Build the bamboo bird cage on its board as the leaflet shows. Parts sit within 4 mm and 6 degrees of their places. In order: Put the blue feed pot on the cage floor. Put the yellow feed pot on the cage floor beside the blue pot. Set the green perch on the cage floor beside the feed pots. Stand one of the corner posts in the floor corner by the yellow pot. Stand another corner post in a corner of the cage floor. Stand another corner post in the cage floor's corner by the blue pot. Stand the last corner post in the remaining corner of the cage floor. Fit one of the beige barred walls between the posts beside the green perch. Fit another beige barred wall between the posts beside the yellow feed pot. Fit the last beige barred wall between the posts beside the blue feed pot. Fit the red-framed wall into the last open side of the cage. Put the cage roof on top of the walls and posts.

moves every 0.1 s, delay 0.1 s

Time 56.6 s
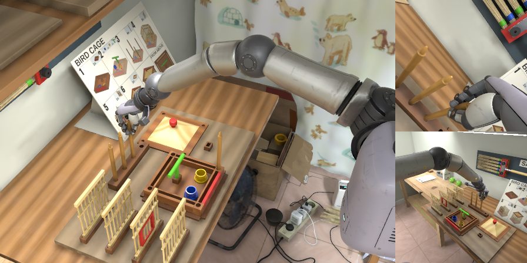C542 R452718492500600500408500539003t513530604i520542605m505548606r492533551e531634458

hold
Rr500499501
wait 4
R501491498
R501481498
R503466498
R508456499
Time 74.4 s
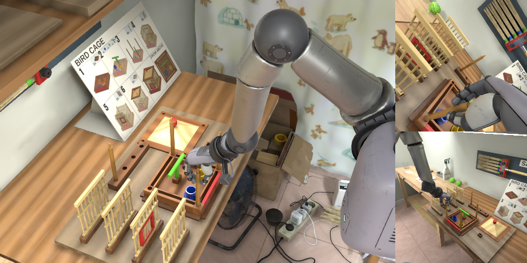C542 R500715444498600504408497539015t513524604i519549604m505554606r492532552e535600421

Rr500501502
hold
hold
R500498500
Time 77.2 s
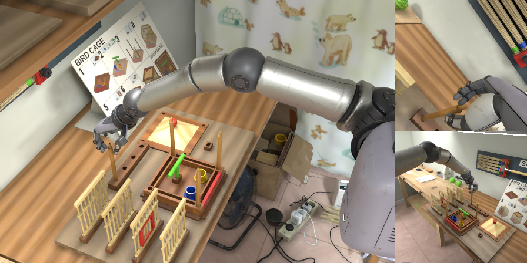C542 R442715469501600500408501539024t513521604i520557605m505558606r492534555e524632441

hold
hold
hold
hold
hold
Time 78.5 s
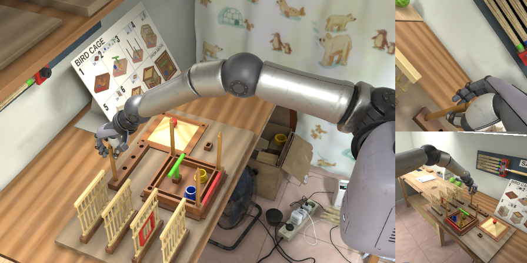C542 R442718469500600500408500539014t513526604i520552606m505552606r492534555e523634441

Rt500504500i500494500m500494500
Rt500507499i500494499m500494499
Rt500505498i500498499m500498498
Rt500510497i499498499m500496497r500500499
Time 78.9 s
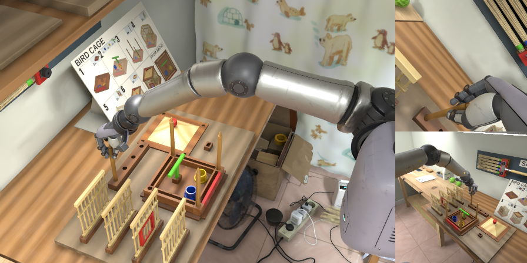C542 R442718469500600500408500539006t513528605i520545606m505547606r492534555e523634441

Rt500514495i498496498m500493496r500500497
Rt500514495m499491496
Ri499495498
Rt499509497i500498499m500492497r500500498
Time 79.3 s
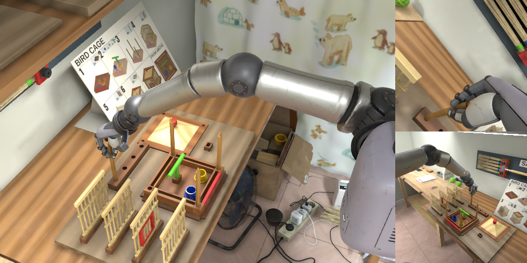C542 R442718469500600500408500539002t514531604i519543604m505548606r492534553e523634441

Rr500500498
Rr500500498
Rm499492496r500500498
hold
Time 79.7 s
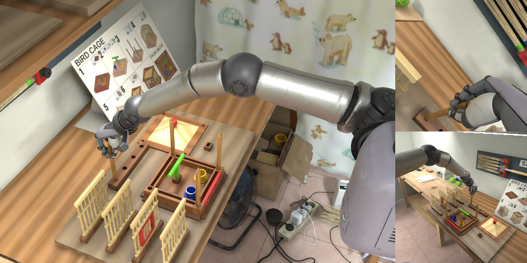C542 R442718469500600500408500539002t514531604i519543604m506548606r492534551e523634441

Rm499494497r500499501
Rm500495498
hold
Rr500499501
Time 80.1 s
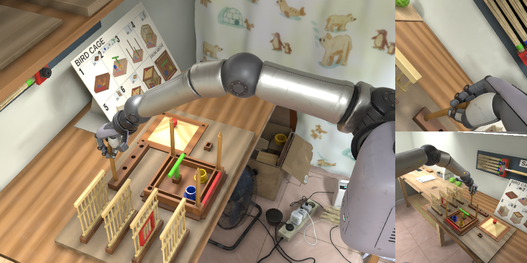C542 R442718469500600500408500539002t514531604i519543604m505548606r492533551e523634441

Rt499508498
Rr500499501
hold
hold
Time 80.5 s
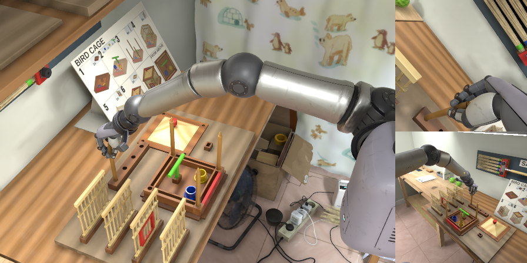C542 R442718469500600500408500539002t514531605i520543604m505549606r492531552e523634441

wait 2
R501491499
R502482499
R503468498
R506458496
R519457491
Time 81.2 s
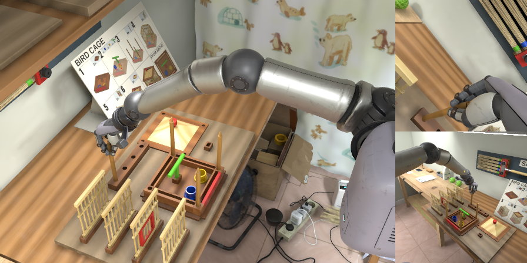C542 R442714469500600500408500539002t514531605i520543604m505549606r492531552e524630440

R533463486
R548476480
R556487477
R556499477
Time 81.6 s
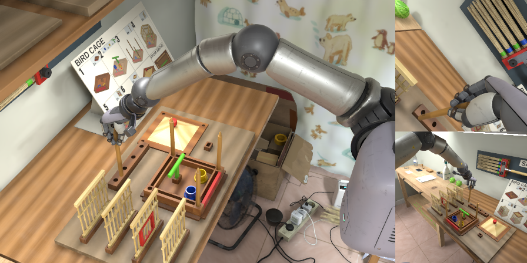C542 R449703466500600500408500539002t514531605i520543604m505549606r492531552e529615438

R550507479499500500500
R535513485
R520515491
R509512496
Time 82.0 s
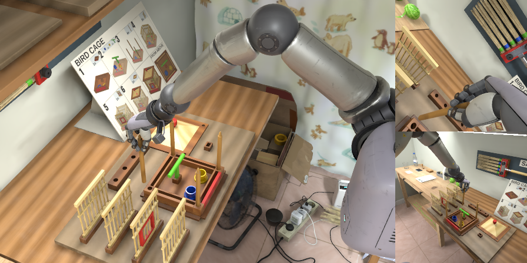C542 R465703460500600500408500539002t514531605i520543604m505549606r492531552e534604435

hold
hold
hold
hold
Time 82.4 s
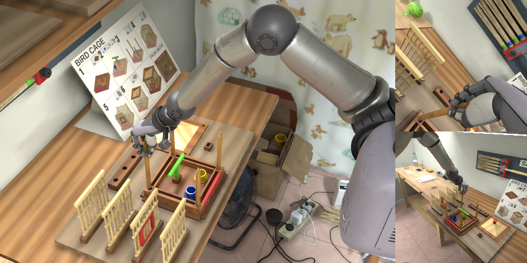C542 R467707459500600500408500539002t514531605i520543604m505549606r492531552e533605435

hold
R500500499501500500500
R501500498502500500500
R501500497504500500500
R502500496505500500500
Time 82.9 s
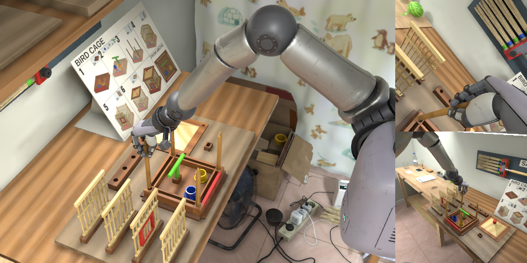C542 R467707459500600500408500539002t514531605i520543604m505549606r492531552e533605434

R502500496506500501500
R501502497
R501504498
R501505499
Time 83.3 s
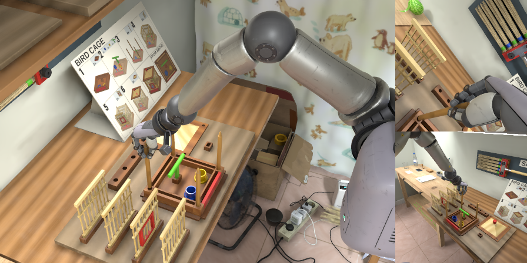C542 R467707458499600505408497539002t514531605i520543604m505549606r492531552e532606429

R501506499
R500506499
R500506499
R500506499
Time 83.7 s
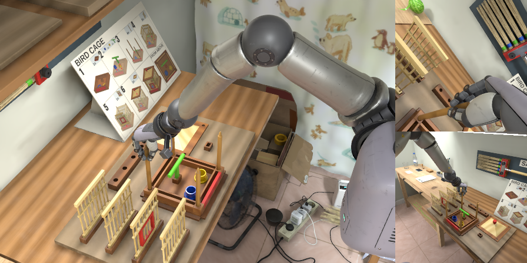C542 R468709458499600506408497539002t514531605i520543604m505549606r492531552e531607428

R501507499
R501499499
Rr500499501
hold
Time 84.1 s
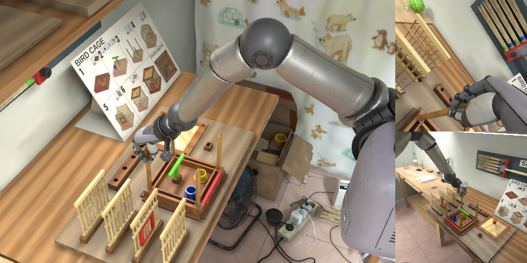C542 R468711458499600506408497539002t514531605i519542604m505549606r492531552e530608428

Rr500499501
Rr500499501
Rr500499501
R501498499r500499501
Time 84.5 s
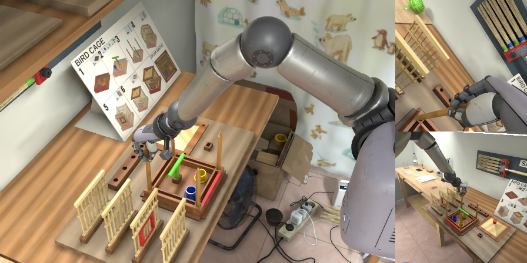C542 R467710458499600506408497539002t514531605i519542604m505549606r492530554e531608428

R501495499
R501494499
hold
hold
hold
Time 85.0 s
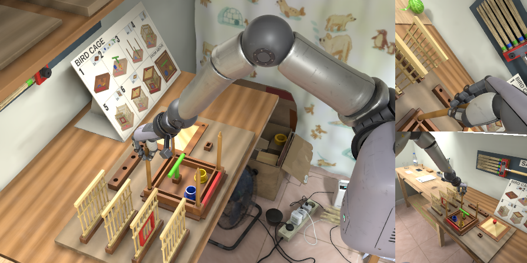C542 R468709458499600506408497539002t514531605i519542604m505549606r492529554e531607428

hold
hold
R500499499502500499500
R499501499
R499503499502500498500
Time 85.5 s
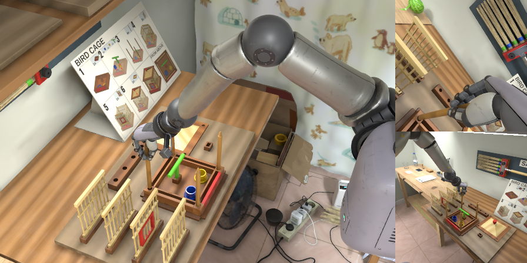C542 R467708458499600507408497539002t514531605i519542604m505549606r492529554e531607428

R500505499501500499500
R500506499
R501506499
R501506499
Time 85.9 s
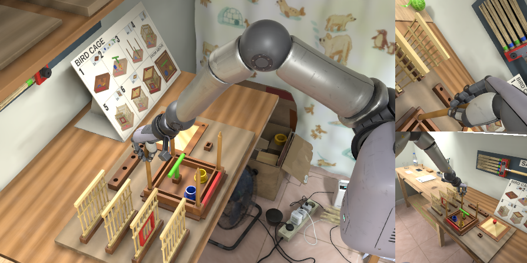C542 R467710458501600508408497539002t514531605i519542604m505549606r492529554e530608426

R501506499
R501507499
R501499499
Rr500499501
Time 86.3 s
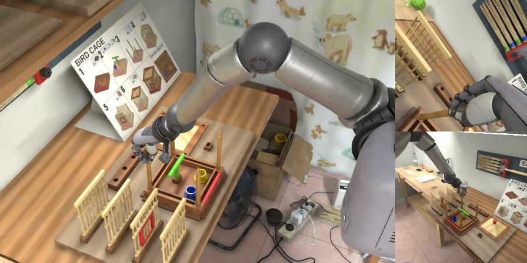C542 R467712458500600508408497539000t514533604i519542604m505549606r492529554e529609427

Rt498505498
R501497499t500504499
Rt500504499r500499501
hold
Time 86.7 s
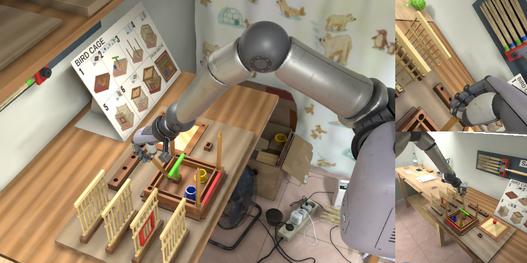C542 R467711458501600508408497539000t513535604i519543604m505544604r492528555e530609427

hold
hold
R501498500500500499500
R501498502
R501497503500500498500
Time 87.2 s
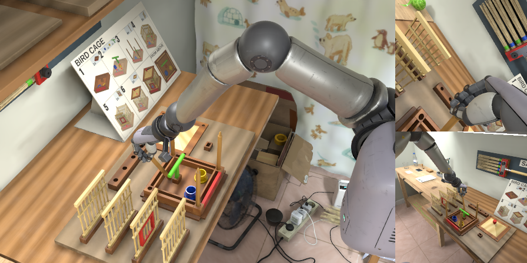C542 R467711458501600508408498539000t513536604i519543604m505544604r492528556e530609427

R501497505500500497500
R501496506499500496500
R501496507499500495500
R502496508499500495500
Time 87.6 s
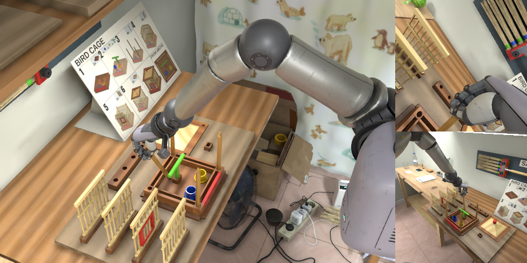C542 R467710460504600508408501539000t513536604i519543604m505544604r492528556e530609428

R502496509499500494500
R502495509499500494500
R502495510499501494500
R502496510499501494500
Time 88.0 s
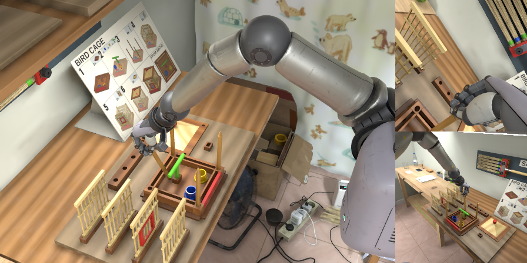C542 R468709463510599506408507539000t513536604i519543604m505544604r492528556e530608431

R503497510500500494500
R503497509500500494500
R503498508500500495500
R502498507499500495500
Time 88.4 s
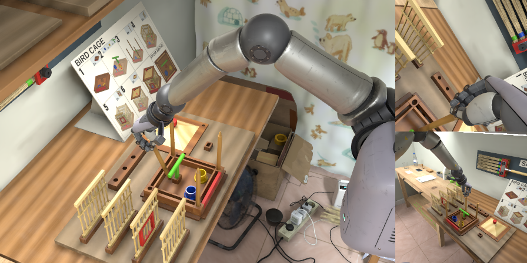C542 R469708466517598506409513539000t513536604i519543604m505544604r492528556e531609433

R502499506499500496500
R502499505
R502499503500500498500
R501499502
